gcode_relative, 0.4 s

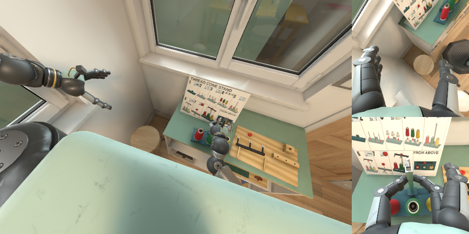R 511 -113 200, 83 -1 -55, -1 -100 1, 5, tips 0 -13 144, 23 78 145, 0 10 146, -23 87 142. L 354 422 463, 56 -36 -75, -80 -49 -36, 126, tips 0 76 145, 23 -74 147, 0 -74 147, -23 -74 147. Base. Camera 115 24 837, 48 16 -86, 32 -95 0

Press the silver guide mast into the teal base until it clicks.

T1 G91 G1 X0.1 Y1.6 Z0.7 A-0.1 B0.0 C0.4 S0.0
T2 G91 G1 X0.3 Y-0.3 Z0.0
